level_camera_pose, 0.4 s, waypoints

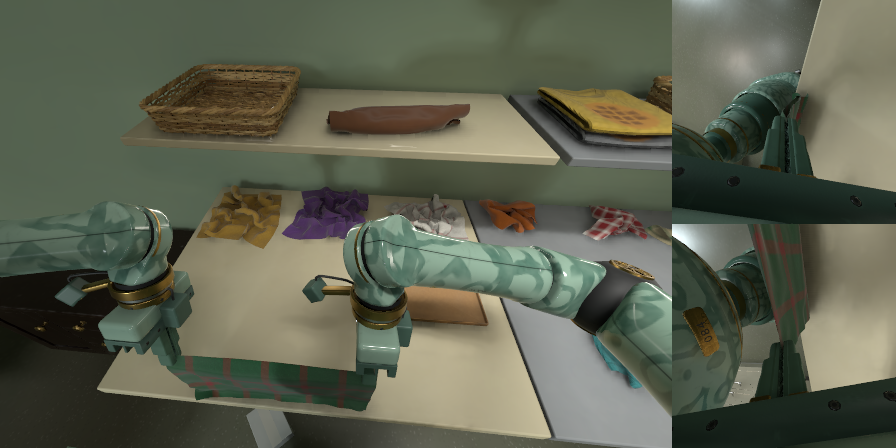R 49 432 113, -2 94 -34, 8 34 94, 2. L -257 433 139, -3 94 -34, 8 34 94, 2. Base. Head 6 46. Camera 1409, 0 72 70, 100 0 0
R512608278498594466508534594002 L436608285497594466508534594002 B500500500 E500500

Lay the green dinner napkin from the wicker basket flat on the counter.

R514634308497591459507541591003 L439634315497592460508540591003
